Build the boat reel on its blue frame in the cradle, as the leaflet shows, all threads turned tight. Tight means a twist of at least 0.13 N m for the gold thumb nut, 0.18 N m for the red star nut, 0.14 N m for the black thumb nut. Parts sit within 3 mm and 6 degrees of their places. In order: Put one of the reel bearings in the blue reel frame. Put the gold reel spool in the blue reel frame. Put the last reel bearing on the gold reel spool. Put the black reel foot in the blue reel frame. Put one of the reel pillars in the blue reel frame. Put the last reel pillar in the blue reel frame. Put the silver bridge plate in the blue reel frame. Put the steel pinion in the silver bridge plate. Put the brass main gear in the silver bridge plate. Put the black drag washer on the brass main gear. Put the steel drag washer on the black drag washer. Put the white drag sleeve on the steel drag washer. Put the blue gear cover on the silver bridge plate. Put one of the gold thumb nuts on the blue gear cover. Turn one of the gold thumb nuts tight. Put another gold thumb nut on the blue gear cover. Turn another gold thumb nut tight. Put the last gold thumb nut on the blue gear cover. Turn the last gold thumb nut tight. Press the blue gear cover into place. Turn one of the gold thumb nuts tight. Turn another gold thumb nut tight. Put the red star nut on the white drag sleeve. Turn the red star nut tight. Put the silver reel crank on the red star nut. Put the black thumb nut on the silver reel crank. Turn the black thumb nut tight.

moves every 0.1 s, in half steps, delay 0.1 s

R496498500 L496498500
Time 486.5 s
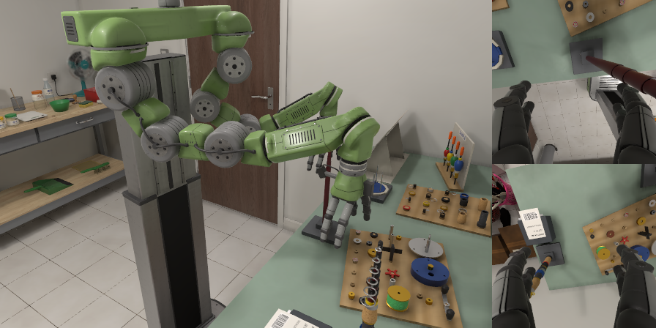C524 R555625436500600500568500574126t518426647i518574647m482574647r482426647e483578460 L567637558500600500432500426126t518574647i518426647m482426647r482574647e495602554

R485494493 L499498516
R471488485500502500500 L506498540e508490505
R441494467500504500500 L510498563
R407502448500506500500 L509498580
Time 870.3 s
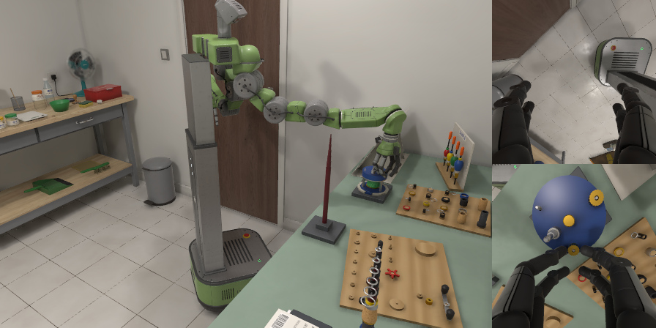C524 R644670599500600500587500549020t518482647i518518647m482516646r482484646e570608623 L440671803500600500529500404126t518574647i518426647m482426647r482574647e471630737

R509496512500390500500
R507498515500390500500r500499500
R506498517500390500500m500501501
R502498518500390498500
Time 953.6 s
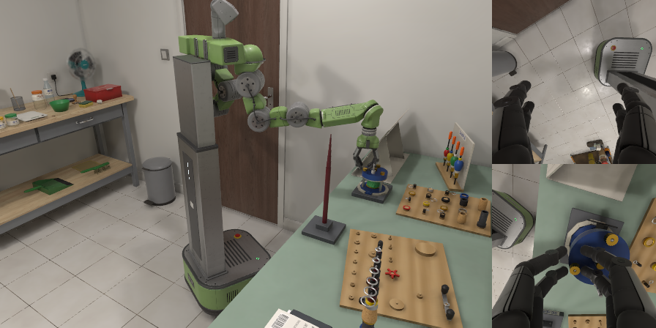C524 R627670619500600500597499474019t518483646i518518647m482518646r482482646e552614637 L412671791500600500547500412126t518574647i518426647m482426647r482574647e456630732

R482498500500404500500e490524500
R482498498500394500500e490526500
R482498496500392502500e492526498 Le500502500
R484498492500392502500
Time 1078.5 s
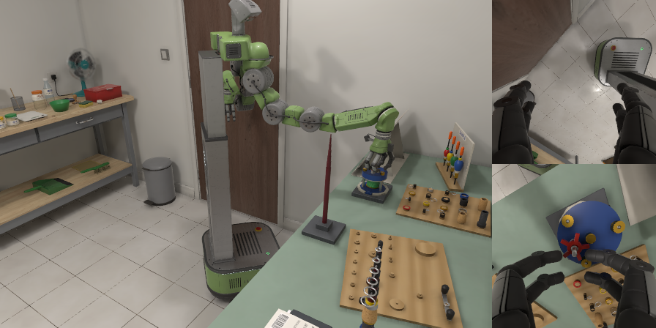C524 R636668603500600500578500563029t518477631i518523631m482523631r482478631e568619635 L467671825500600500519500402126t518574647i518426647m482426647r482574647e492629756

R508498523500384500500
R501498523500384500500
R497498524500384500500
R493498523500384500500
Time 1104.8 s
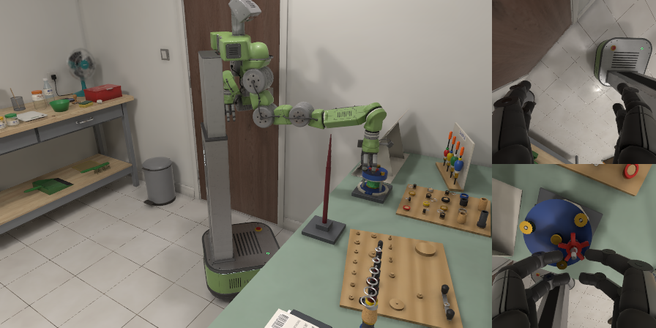C524 R627670609500600500479500402030t518477631i518524632m482517629r482484629e557615641 L467671825500600500519500402126t518574647i518426647m482426647r482574647e492629756

Rm500503501
R498492501
R498480501t501501500e502498499 Le500498500
R498468501
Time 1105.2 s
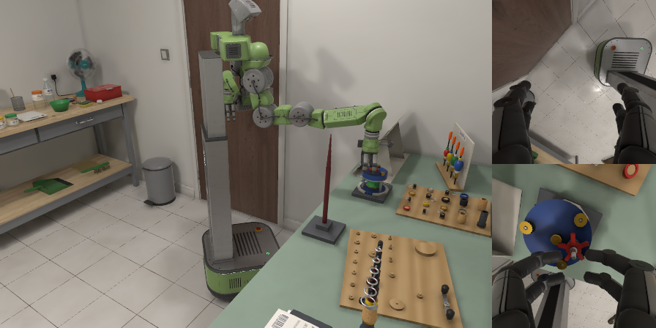C524 R627670609500600500479500402030t518477631i518523631m482522631r482478630e557615641 L467671825500600500519500402126t518574647i518426647m482426647r482574647e492629756

R498464501
R498470501
R498482501
hold
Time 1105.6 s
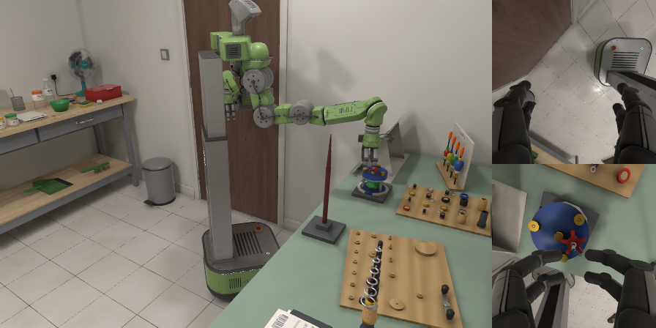C524 R627663609500600500479500402029t519478631i518523631m482522631r482478630e557612641 L467671825500600500519500402126t518574647i518426647m482426647r482574647e492629756

hold
hold
Rt500498501i500501501m500502501r500498502
Rt500489509i500511509m500511509r500489510
Rt500472516i500529516m500530516r500470517
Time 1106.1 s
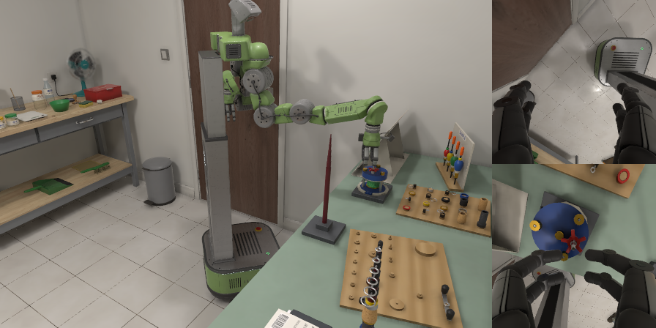C524 R627663609500600500479500402034t519475633i518525633m482525633r482475633e557612641 L467671825500600500519500402126t518574647i518426647m482426647r482574647e492629756

Rt500461515i500544515m500544515r500456515
Rt499463507i500540507m500540507r500460507
Rt499474500i500526500m500525500r500475500
hold
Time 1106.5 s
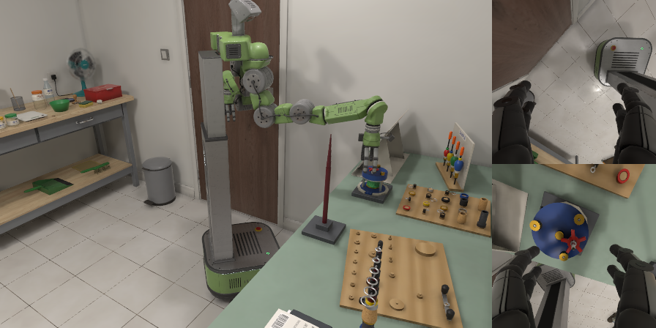C524 R627663609500600500479500402122t518432647i518570647m482570647r482429648e557612641 L467671825500600500519500402126t518574647i518426647m482426647r482574647e492629756

Rt500494499
hold
R491496497500496500500t500501500i500499500m500499500r500501500
R475490489500486500500
R449488475500472500500
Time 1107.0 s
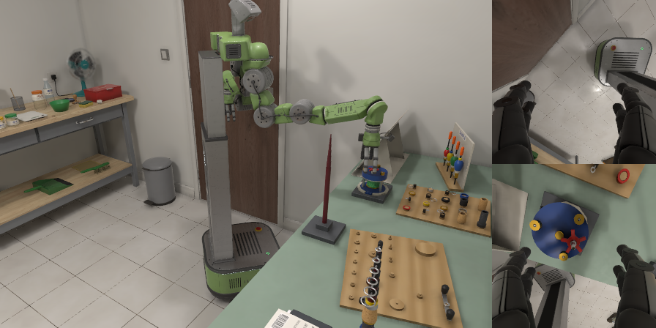C524 R626663608500600500481500402126t518427646i518573647m482573647r482427647e556612641 L467671825500600500519500402126t518574647i518426647m482426647r482574647e492629756

R418496456500454500500
R389506440500440500500
R374512432500430500500
R369512430500426500500
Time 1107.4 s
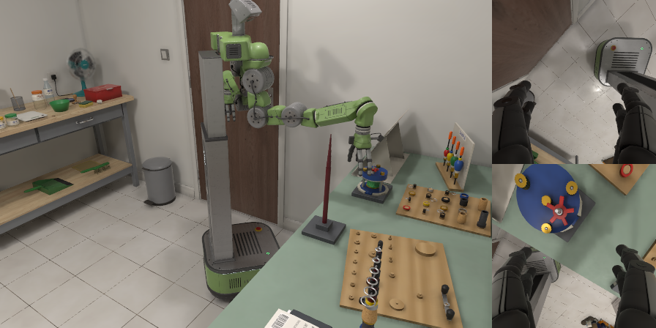C524 R611662600500600500510500401126t518428646i518573647m482572647r482428647e546616640 L467671825500600500519500402126t518574647i518426647m482426647r482574647e492629756

R368514428501426502500
R368514428499426503500
R370516427499424503500
R368516428499424503500
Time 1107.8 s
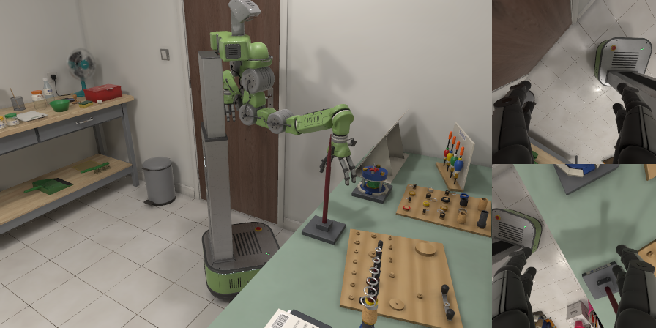C524 R584665585501600500559499420126t518428646i518573647m482572647r482428647e532623639 L467671825500600500519500402126t518574647i518426647m482426647r482574647e492629756

R368514428499426503500e459518484
R371514429499428503500e462510481 Le500498500
R376518432501430502500e466512475 Le500496500
R395522444501440502500
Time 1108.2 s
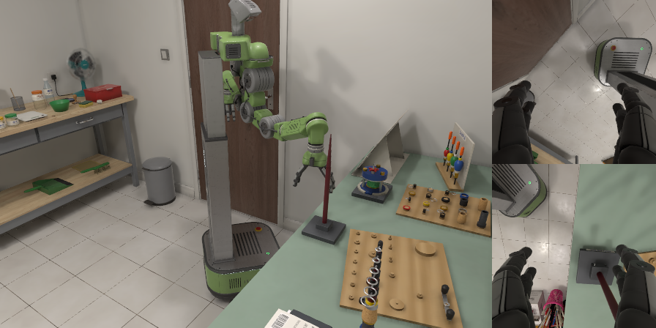C524 R555669568501600500594499467126t518428646i518573647m482572647r482428647e522628634 L467671825500600500519500402126t518574647i518426647m482426647r482574647e492629756

R425530460498458501500
R458530476498476501500
R482516491
hold
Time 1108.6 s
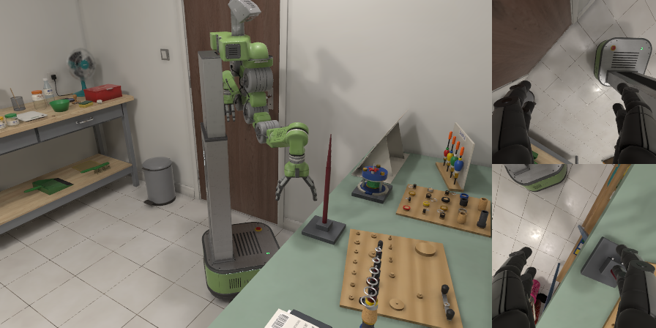C524 R541674561501600501600499493126t518428646i518573647m482572647r482428647e519632631 L467671825500600500519500402126t518574647i518426647m482426647r482574647e492629756

hold
hold
hold
hold
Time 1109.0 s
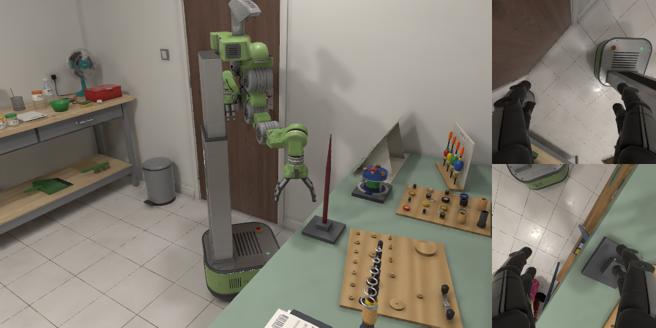C524 R541674560501600500600499493126t518428646i518573647m482572647r482428647e519632631 L467671825500600500519500402126t518574647i518426647m482426647r482574647e492629755

R502500499
hold
hold
hold
B498497500
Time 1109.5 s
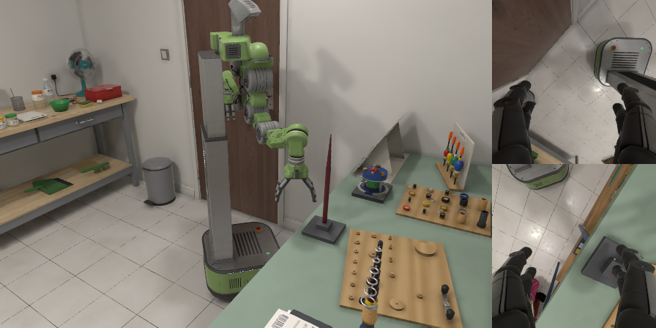C524 R541674560501600500600499493126t518428646i518573647m482572647r482428647e519632631 L467671825500600500519500402126t518574647i518426647m482426647r482574647e492629755

B492487500
B484473500
B477462501
B473457501
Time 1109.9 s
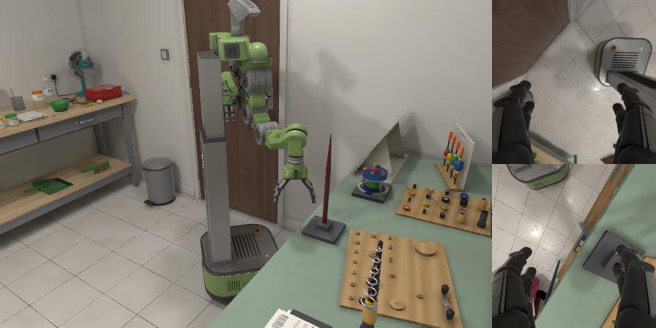C524 R538673552500600499600500493126t518428646i518573647m482572647r482428647e515632621 L464672816500600499519499402126t518574647i518426647m482426647r482574647e489629745

B475459500
B481469500
B491485500
B496495502
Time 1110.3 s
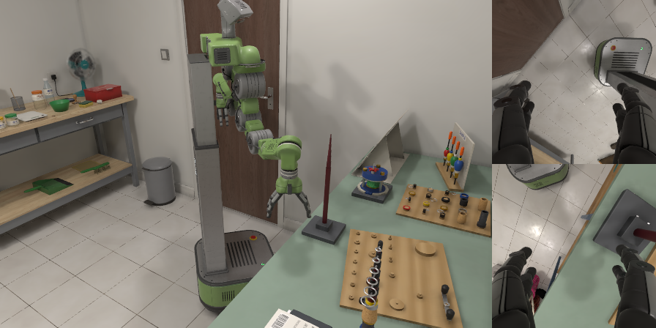C524 R531676534501600501600499493126t518428646i518573647m482572647r482428647e510632608 L457670798500600501519501402126t518574647i518426647m482426647r482574647e484629732

B496496506
B491489513
B486481518
B481473523
